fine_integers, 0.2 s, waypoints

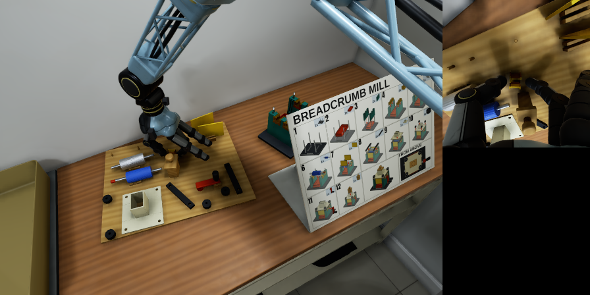R 809 254 37, -2 -3 -100, -58 -82 4, 37, tips 0 -31 176, 30 123 158, 0 29 178, -30 125 157. Base. Camera 220 311 653, 62 -25 -74, -45 -89 -8
80897,25408,3663,29577,-9376,-174,3737,0,-3143,17552,3034,12326,15835,0,2924,17763,-3034,12484,15691,0,0,0

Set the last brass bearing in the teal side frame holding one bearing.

80874,25366,3665,29541,-9467,-160,3002,0,-2743,17552,3034,12557,15669,0,2524,17763,-3034,12421,15668,10,0,9
